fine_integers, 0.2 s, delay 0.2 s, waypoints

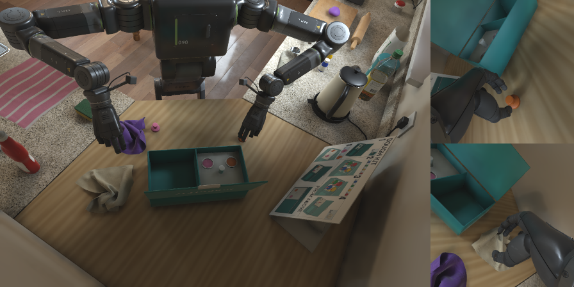R 406 -304 184, 0 0 -100, 98 18 0, 40, tips 15 20 124, 24 74 125, 6 75 125, -10 40 66, -21 39 60. L 351 174 52, 0 0 -100, -77 63 0, 35, tips 15 -22 125, 24 -72 126, 6 -71 125, -10 -40 66, -21 -39 60. Base. Camera 926 -199 988, -49 22 -85, 22 97 12
40632,-30442,18359,20146,24095,10,3987,1501,1961,12447,2381,7431,12525,628,7466,12535,-988,4013,6570,-2095,3945,5952,35136,17448,5221,-13410,28379,-21,3470,1481,-2188,12453,2366,-7176,12579,611,-7140,12505,-978,-4000,6615,-2147,-3883,5983,0,0,0

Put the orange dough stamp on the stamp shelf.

40617,-30416,18371,20039,24187,-28,4020,1484,2016,12439,2376,7422,12526,631,7499,12558,-962,4058,6583,-2143,3900,6002,35308,17408,3185,-13444,28353,-24,3403,1468,-2136,12453,2365,-7178,12581,610,-7152,12507,-984,-4017,6575,-2126,-3876,5981,-1,0,13
